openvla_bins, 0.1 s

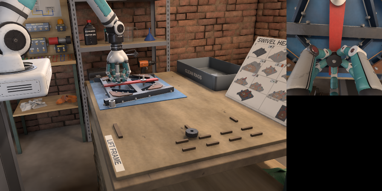R -124 -83 1231, 4 94 33, -56 29 -78, 32, tips 0 -25 145, 24 -8 146, 14 19 145, -14 19 146, -23 -8 146. Base. Camera 394, -4 -94 -33

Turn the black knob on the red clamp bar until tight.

128 128 128 128 127 128 27 128 119 134 140 124 138 135 138 138 122 139 138 116 124 138 128 128 128
